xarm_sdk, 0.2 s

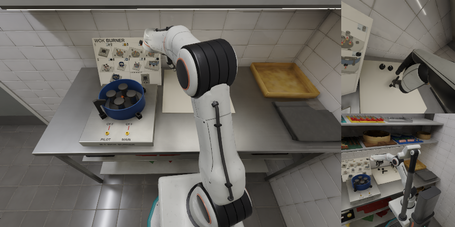R 778 39 174, 11 -17 -98, 69 -69 20, 9, tips 21 45 177, 22 88 178, 9 62 106, -14 57 94, -30 55 85. Base. Camera 16 150 711, 60 -6 -80, -10 -100 0
arm.set_servo_cartesian([777.9, 39.5, 174.2, 168.6, 2.5, 44.5])
arm.set_gripper_position(54)
arm.move_thumb(21.3, 45.0, 176.8)
arm.move_index(21.7, 88.4, 178.4)
arm.move_middle(9.2, 61.6, 105.9)
arm.move_ring(-14.2, 57.1, 93.8)
arm.move_little(-30.2, 55.3, 84.5)
base.move(0.0, 0.0, 0.0)

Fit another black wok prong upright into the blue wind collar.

arm.set_servo_cartesian([775.5, 6.0, 173.9, 170.2, 1.7, 43.0])
arm.set_gripper_position(193)
arm.move_thumb(21.3, 28.0, 176.7)
arm.move_index(21.3, 104.7, 178.4)
arm.move_middle(9.2, 61.5, 105.9)
arm.move_ring(-13.7, 57.1, 93.4)
arm.move_little(-30.2, 55.3, 85.2)
base.move(0.1, 0.2, 0.0)
